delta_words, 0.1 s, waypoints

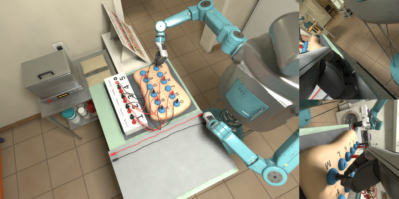R 15 943 729, -46 82 -35, 56 -4 -83, 2, tips 14 34 124, 16 58 126, 7 45 63. L 302 1042 359, 0 100 0, 23 0 -97, 3, tips 18 -33 104, 19 -58 105, 6 -44 71. Base. Camera 1896, -3 89 45, 100 3 0

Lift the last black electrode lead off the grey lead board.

R left 1 down 3 away 1 tipleft 1 open 4t500496500i499505500m500499501 L left 1 close 1t500499501i500501501m500500497 B500500500
